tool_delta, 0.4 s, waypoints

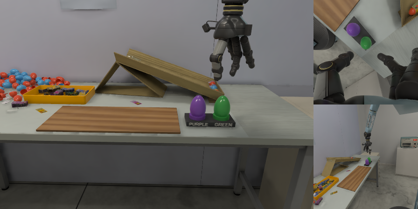R 234 166 754, 0 100 0, 73 0 69, 69, tips 0 -47 176, 30 124 157, 0 45 178, -30 123 159. Camera 355, 0 35 94, 100 -1 0

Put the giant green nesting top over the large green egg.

done
